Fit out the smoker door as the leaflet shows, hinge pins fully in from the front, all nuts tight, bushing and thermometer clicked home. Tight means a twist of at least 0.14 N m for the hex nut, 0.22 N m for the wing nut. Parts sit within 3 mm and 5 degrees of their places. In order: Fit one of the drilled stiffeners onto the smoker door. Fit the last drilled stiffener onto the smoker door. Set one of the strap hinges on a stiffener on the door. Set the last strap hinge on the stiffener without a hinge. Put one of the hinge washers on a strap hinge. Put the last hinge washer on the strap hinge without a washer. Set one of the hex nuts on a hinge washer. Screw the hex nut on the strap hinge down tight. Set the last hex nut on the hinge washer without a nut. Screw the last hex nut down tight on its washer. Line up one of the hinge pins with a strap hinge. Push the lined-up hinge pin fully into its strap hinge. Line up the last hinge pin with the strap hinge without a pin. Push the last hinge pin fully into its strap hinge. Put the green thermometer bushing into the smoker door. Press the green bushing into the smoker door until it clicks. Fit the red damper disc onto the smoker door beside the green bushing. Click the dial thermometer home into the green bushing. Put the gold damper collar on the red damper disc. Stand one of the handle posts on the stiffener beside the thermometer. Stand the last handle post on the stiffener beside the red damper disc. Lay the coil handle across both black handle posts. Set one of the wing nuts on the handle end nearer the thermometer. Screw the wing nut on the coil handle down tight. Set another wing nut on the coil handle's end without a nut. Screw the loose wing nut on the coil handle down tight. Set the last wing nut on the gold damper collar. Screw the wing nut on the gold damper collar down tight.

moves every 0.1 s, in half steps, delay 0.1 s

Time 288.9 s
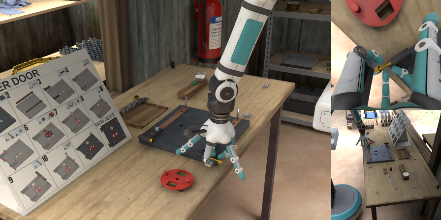C526 R530665501493600504552500585028t500478633i608465634m513518633r487518632l393465635e578510499

R508486501i504499496l496499496
R514482497i503499497
R525486486
R538496473i503499498
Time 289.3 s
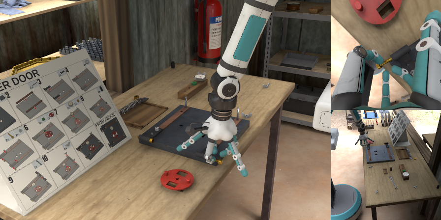C526 R532662500493600504552500585028t500478633i610464632m513518633r487518633l392465633e580508499

R541504467i503499497
R535508465i502500498
R523512468i501500499
R506514474
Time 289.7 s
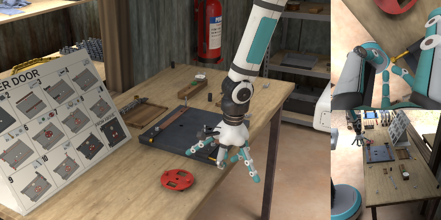C526 R540664493493600504552500585028t500478633i613463629m513518633r487518633l392465634e582507495

R495512486
R490506499
R485502509
R477498516
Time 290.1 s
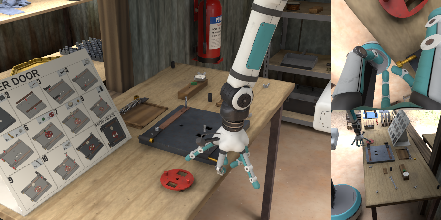C526 R538666491493600504552500585027t500478633i613463629m511518632r487518633l392465634e580509493

R470498520500500502500m503500501
R468498519
R475500516m505500502
R485500511
